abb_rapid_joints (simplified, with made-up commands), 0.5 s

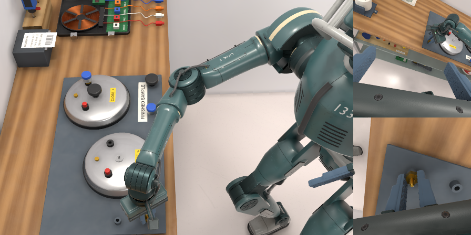R joints 75 8 -77 56 -107 90 -50, 569 -45 37, -1 1 -100, 99 11 -1, 18. L joints 17 105 36 126 -60 74 35, 346 261 434, 66 -34 -67, -32 -93 17, 110. Torso joints 329. Base. Camera 710 434 1123, -26 -55 -80, -90 43 0
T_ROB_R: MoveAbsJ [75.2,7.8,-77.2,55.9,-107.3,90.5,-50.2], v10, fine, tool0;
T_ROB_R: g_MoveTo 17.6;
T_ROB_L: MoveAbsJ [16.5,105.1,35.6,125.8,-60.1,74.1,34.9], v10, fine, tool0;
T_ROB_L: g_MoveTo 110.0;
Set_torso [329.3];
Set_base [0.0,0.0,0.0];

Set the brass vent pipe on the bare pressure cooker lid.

T_ROB_R: MoveAbsJ [77.6,9.3,-76.3,58.0,-105.7,93.2,-52.3], v50, fine, tool0;
T_ROB_R: g_MoveTo 7.6;
T_ROB_L: MoveAbsJ [16.5,105.2,35.7,125.8,-60.1,74.1,35.0], v10, fine, tool0;
Set_base [0.0,-0.1,0.0];
